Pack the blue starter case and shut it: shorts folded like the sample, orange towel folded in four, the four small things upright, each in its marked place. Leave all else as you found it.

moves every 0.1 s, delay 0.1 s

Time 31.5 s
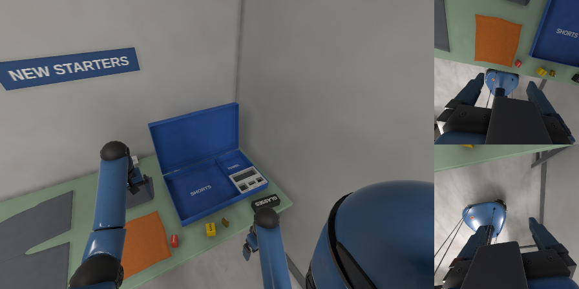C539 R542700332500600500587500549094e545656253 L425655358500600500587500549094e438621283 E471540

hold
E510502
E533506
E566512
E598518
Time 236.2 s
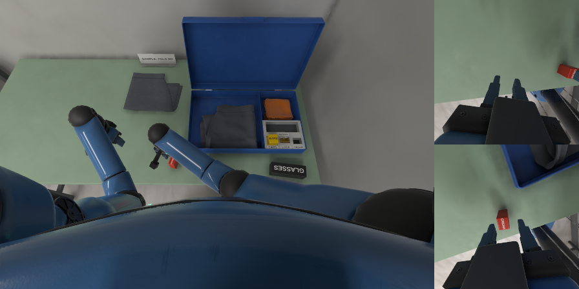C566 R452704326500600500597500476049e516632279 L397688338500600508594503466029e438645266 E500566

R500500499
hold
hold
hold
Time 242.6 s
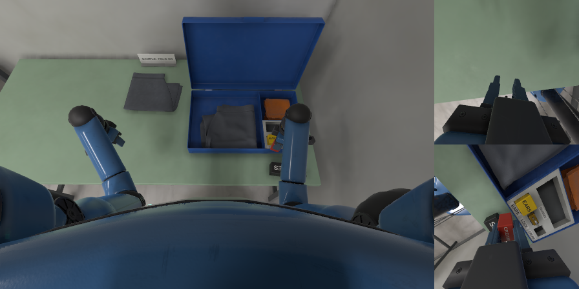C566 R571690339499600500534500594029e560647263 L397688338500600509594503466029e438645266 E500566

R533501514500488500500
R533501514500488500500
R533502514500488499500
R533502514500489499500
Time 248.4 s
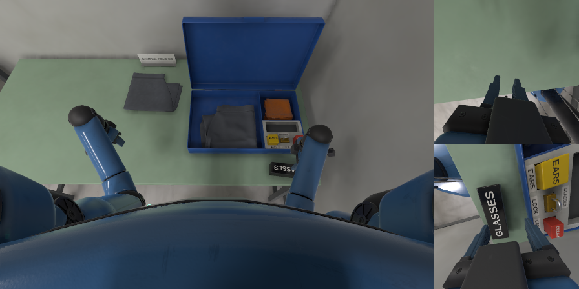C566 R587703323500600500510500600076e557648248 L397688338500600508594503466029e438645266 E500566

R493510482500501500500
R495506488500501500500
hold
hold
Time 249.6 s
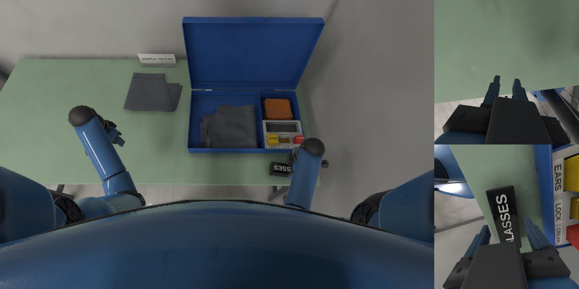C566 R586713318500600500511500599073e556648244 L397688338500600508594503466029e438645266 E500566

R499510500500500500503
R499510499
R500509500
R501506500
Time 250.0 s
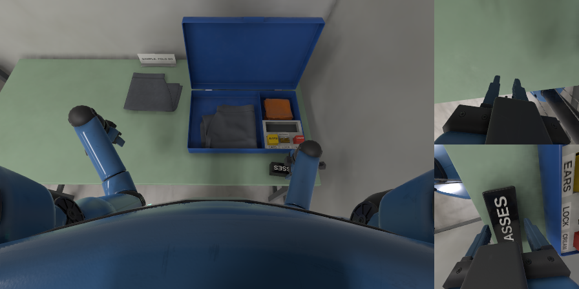C566 R586718318500600500511500599073e556648245 L397688338500600509594503466029e438645266 E500566

hold
hold
R499499500500500500460
R499499499500500500460
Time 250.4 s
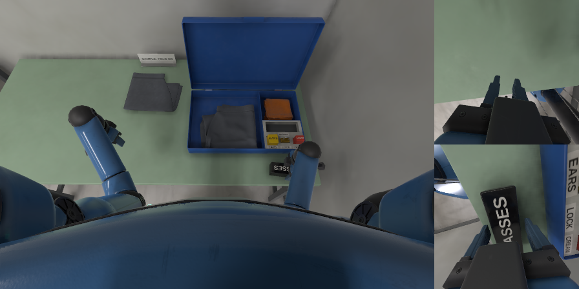C566 R586719318500600500511500599076e556648245 L397688338500600508594503466029e438645266 E500566

R500500499500500500460
R500500500500500500460
R500500500500500500460
R500500500500500500490
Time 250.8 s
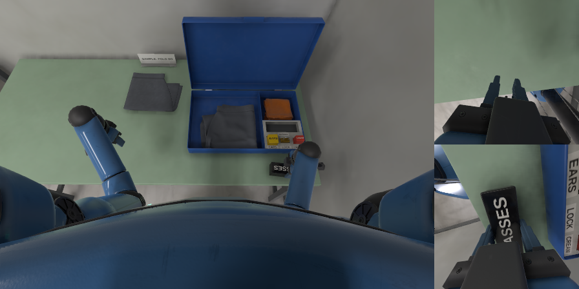C566 R586719318500600500511500599054e556648245 L397688338500600509594503466029e438645266 E500566

R500500500500500500490
R500500500500500500490
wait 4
R500490500
R500481501
R500478501
R500478501
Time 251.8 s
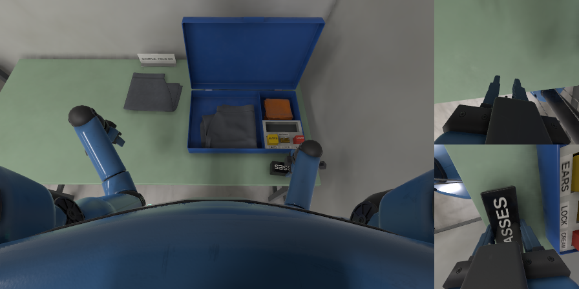C566 R586714318500600500511500599054e556648244 L397688338500600508594503466029e438645266 E500566

R500477505
R500477511500499500500
R500477513
R500477513500499500500
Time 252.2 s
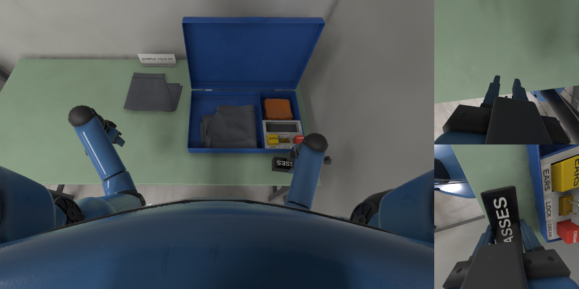C566 R586704321500600500511500599054e557648248 L397688338500600509594503466029e438645267 E500566

R499478512500499500500
R499479513500499500500
R500484518500498500500
R500491523500497500500
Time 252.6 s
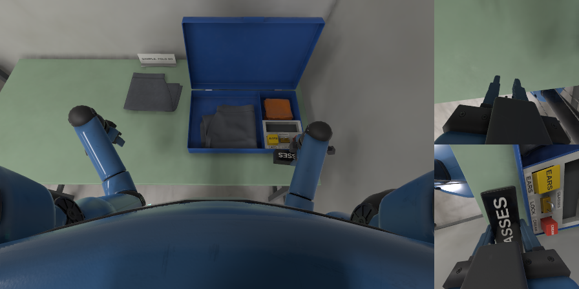C566 R585694327500600500509500600054e559648254 L397688338500600508594503466029e438645266 E500566

R500494525
R500495527500498500500
R500496530
R500498533501498500500
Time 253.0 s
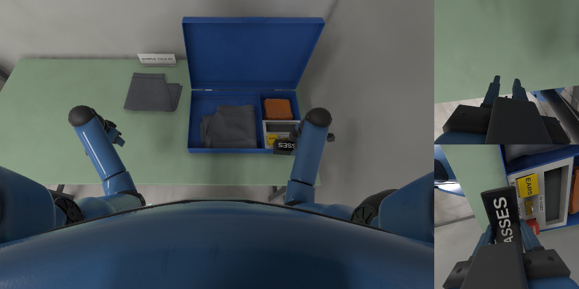C566 R585692339500600499505501600054e562646265 L397688338500600508594503466029e438645266 E500566

R499499534501498500500
R499499535500498500500
R500499535500498500500
R500499535501498500500
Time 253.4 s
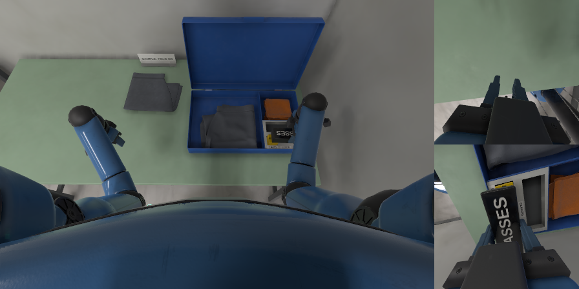C566 R585692354500600499502501600054e565642280 L397688338500600509594503466029e438645266 E500566

R499499534501498500500
R499501533
R500509525500499500500
R500516516
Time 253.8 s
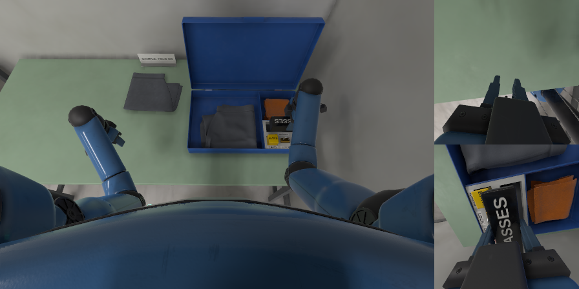C566 R584693369500600500500500600054e567637292 L397688338500600508594503466029e438645266 E500566

R500517508
R500513502
R500511499
R500512499
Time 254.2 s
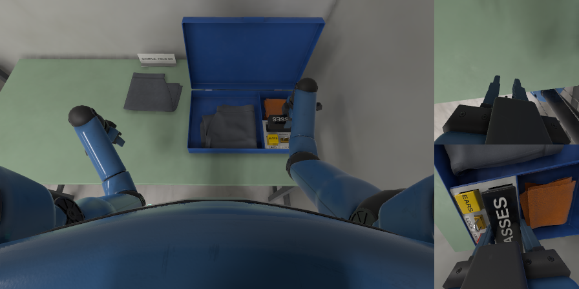C566 R584700372500600500499500600054e567635294 L397688338500600508594503466029e438645266 E500566

R500512500
R500511500
R500506500
R500501499
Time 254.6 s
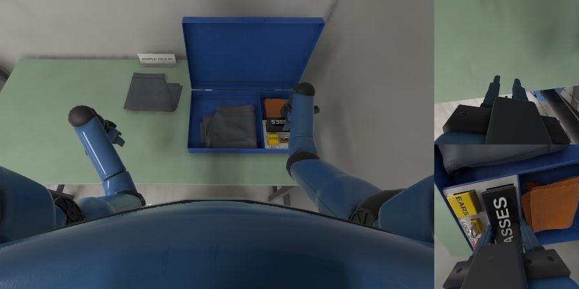C566 R584705372500600500499500600054e568635295 L397688338500600508594503466029e438645266 E500566

hold
hold
hold
hold
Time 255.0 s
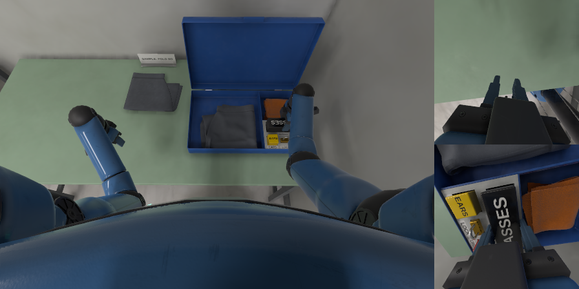C566 R584705372500600500499500600054e568635295 L397688338500600509594503466029e438645266 E500566

R499500501
hold
R499500500
R500501500
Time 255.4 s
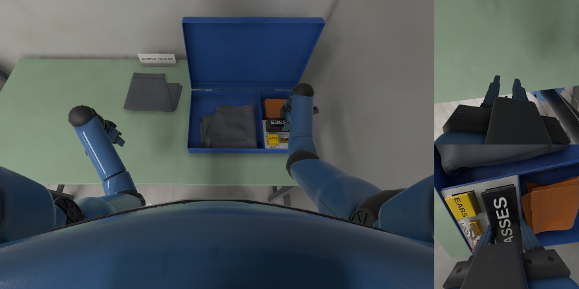C566 R584705372500600500499500600054e567635295 L397688338500600508594503466029e438645266 E500566

R500503500
R500504500
hold
hold
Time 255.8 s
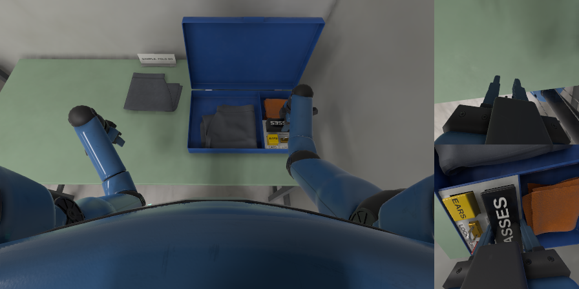C566 R584707373500600500499500600054e567635295 L397688338500600508594503466029e438645266 E500566

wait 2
R500502499
R500506499
R500507500
R500506500
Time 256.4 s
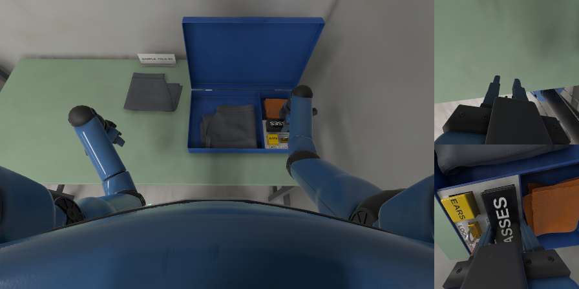C566 R584709372500600500499500600054e568634296 L397688338500600508594503466029e438645266 E500566

R500506500
R500506500
R500503500
hold
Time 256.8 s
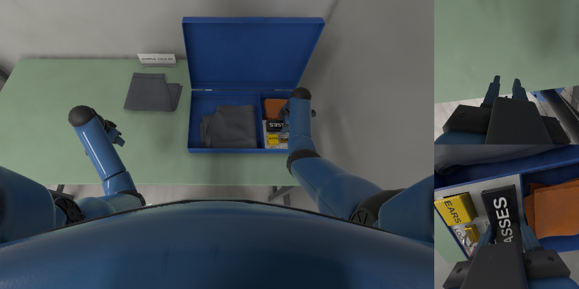C566 R584711373500600500499500600055e568634297 L397688338500600508594503466029e438645266 E500566

hold
R500501500500501500512
R500498500
R500488499
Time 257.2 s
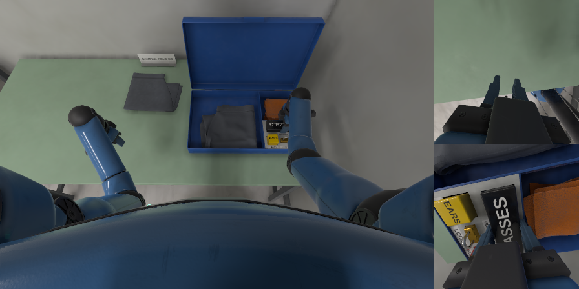C566 R584711373500600500500500600054e568634297 L397688338500600508594503466029e438645266 E500566

R500476500
R500469500
R500469499
R500482499
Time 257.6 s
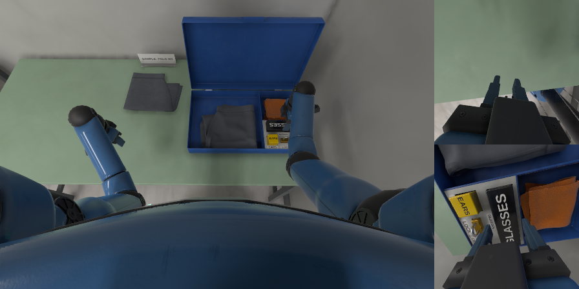C566 R584699373500600500500500600067e567635294 L397688338500600508594503466029e438645266 E500566

R500494500
hold
hold
R497493503501502501500
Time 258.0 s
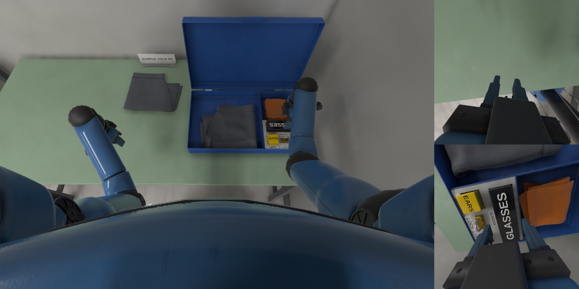C566 R584698372500600500500500600067e567635294 L397688338500600508594503466029e438645266 E500566

R494486506503505502500
R492482508503507503500
R492481510503507504503
R491480512504508504500
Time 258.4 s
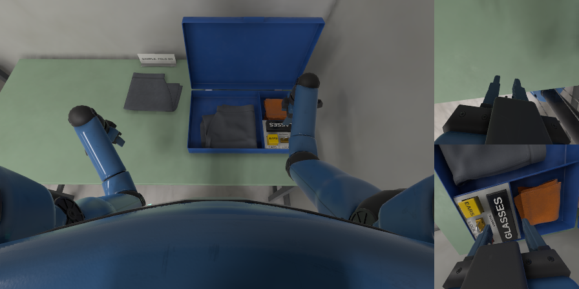C566 R581690376496600505509496599067e567635295 L397688338500600509594503466029e438645267 E500566

R491479512503509504504
R490478514504509504500
R489477515505510504500
R488476516505510504500
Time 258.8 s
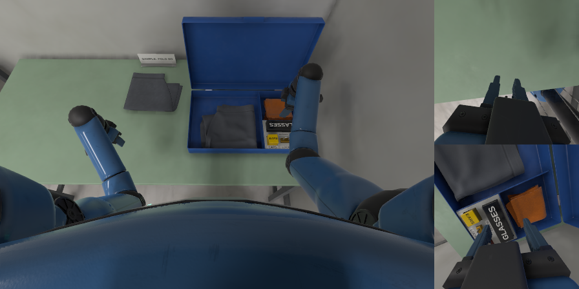C566 R576681382491599512524491597071e567634297 L397688338500600508594503466029e438645266 E500566

R488475517504511505504
R487474518505512505500
R487474520506512505500
R487474521505512506500
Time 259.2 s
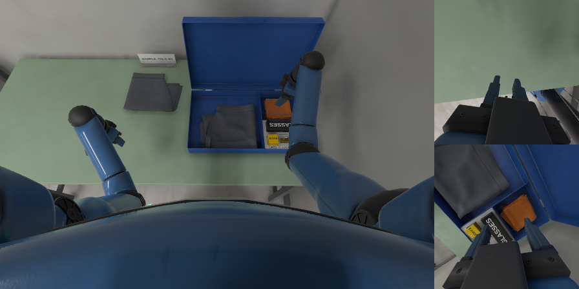C566 R570669390487597521542486590075e566631301 L397688338500600508594503466029e438645266 E500566

R487473521505512506504
R487472522506513506500
R486472522506513506500
R486473523506513505500
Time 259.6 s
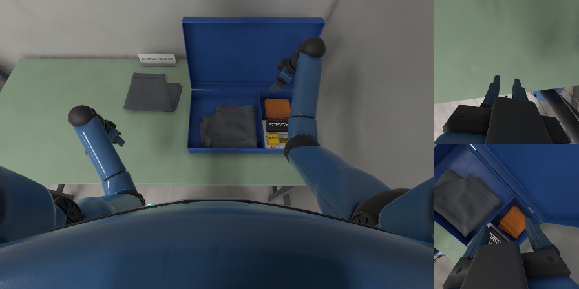C566 R564657400483593532560484578079e565628306 L397688338500600508594503466029e438645266 E500566

R486473524506513505504
R486473524506513506500
R487474524506514506500
R487475523506514506500
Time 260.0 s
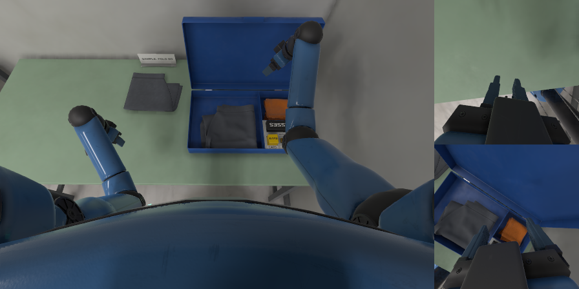C566 R558646411483588544576484562083e562623311 L397688338500600508594503466029e438645266 E500566

R487474524507513506503
R488475524506512506500
R488476523506512505500
R488478523506513505500
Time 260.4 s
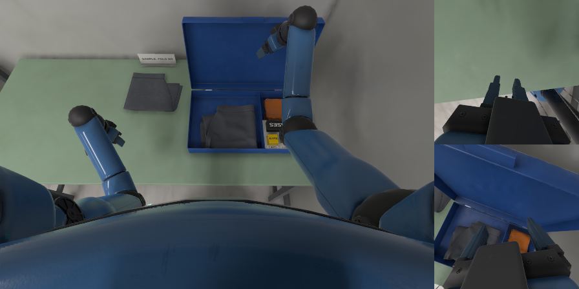C566 R553635421486582555588486545086e559619316 L397688338500600508594503466029e438645266 E500566

R488479522506512505504
R489479522505512505500
R489481521505511505500
R490482520505510504500
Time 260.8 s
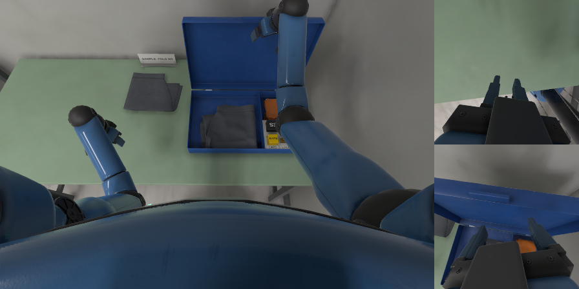C566 R547626431490577563596491527090e555613321 L397688338500600508594503466029e438645266 E500566

R491483520505510504503
R491484519505510504500
R493486517504509504500
R493488516504508504500
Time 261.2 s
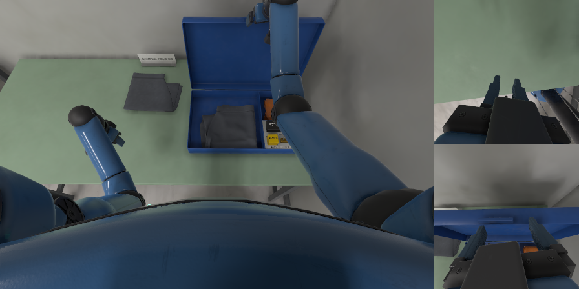C566 R543619440495572569599495511093e552606325 L397688338500600508594503466029e438645266 E500566

R493490515504507503500
R494491514503507503500
R495492512503506502500
R497495508502503501500
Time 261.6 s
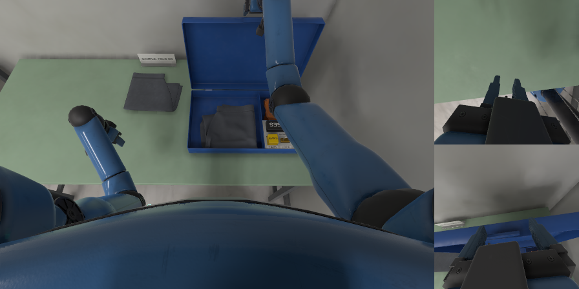C566 R540615446500568573600500501093e549601328 L397688338500600509594503466029e438645267 E500566

R499499503
hold
hold
hold
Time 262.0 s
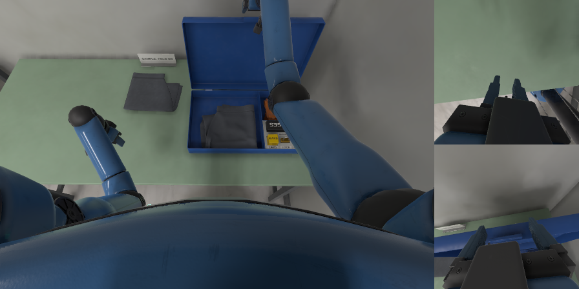C566 R540615447500568573600500500093e549600328 L397688338500600508594503466029e438645266 E500566

hold
R500499499
hold
hold
R499501498496500500500
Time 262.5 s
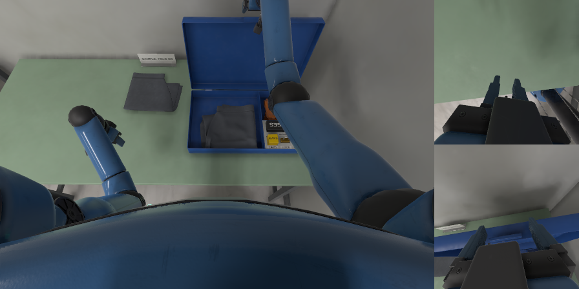C566 R540615447500568573600500500093e549601328 L397688338500600508594503466029e438645266 E500566

R498502497492500500500
R497502497490500500500
R497502497490500500500
R497502497490500500500
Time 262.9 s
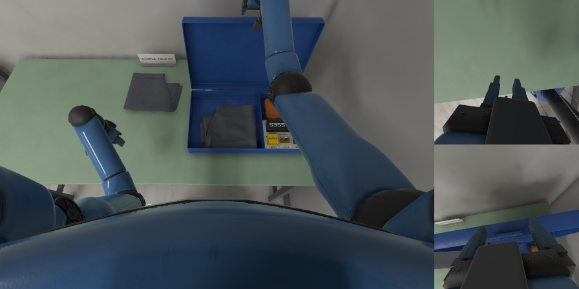C566 R539616446500577563600500500093e548593332 L397688338500600509594503466029e438645266 E500566

R498502497490500500500
R498502497490500500500
R498502497491500501500
R498504497494500501500
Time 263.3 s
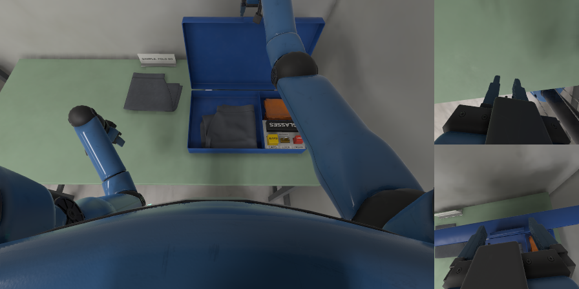C566 R538617444500586551600500500093e547581336 L397688338500600508594503466029e438645266 E500566

R500506497497500500500
R500507497498500500500
R500508497497500500500
R500508498
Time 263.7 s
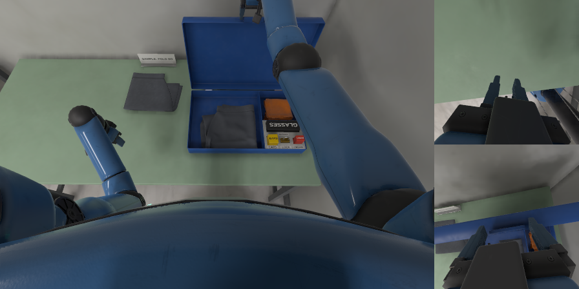C566 R538620443500588547600500500093e547579337 L397688338500600508594503466029e438645266 E500566

R500506498498500500500
R500504498
hold
R500504499499500500492
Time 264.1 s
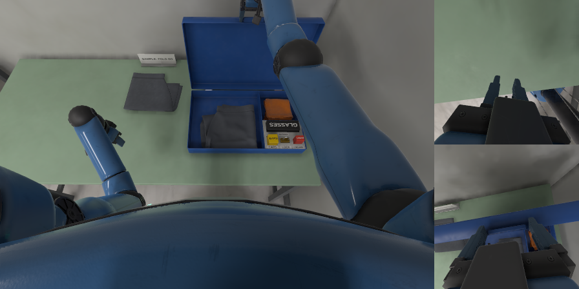C566 R538621443500589546600500500092e547578337 L397688338500600509594503466029e438645267 E500566

hold
hold
hold
R500503501500500500492
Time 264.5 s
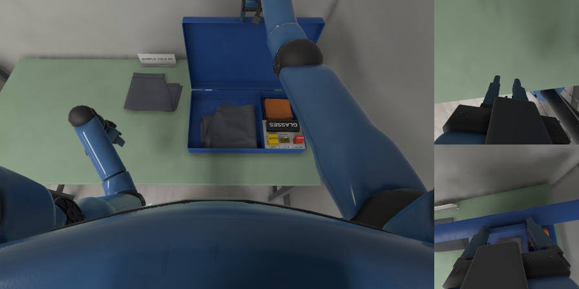C566 R538622443500589546600500500084e547578337 L397688338500600509594503466029e438645267 E500566

hold
R501503501500500500492
hold
hold
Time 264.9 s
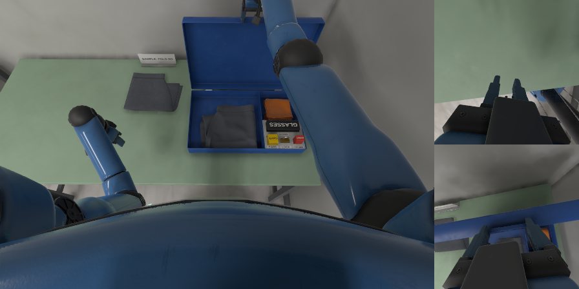C566 R538622443500589546600500500080e547578337 L397688338500600509594503466029e438645267 E500566

hold
R501503501500500500510
R501503501500500500507
hold
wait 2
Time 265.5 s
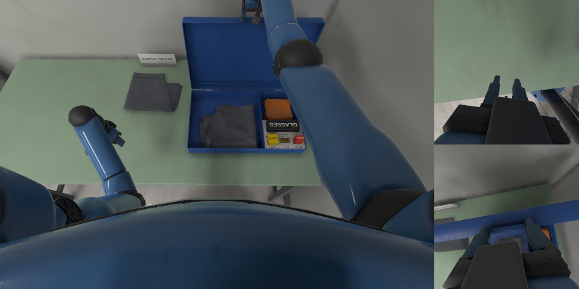C566 R538622443500589546600500500087e548578338 L397688338500600509594503466029e438645267 E500566

hold
hold
R499504501
R499505501
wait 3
R498503500
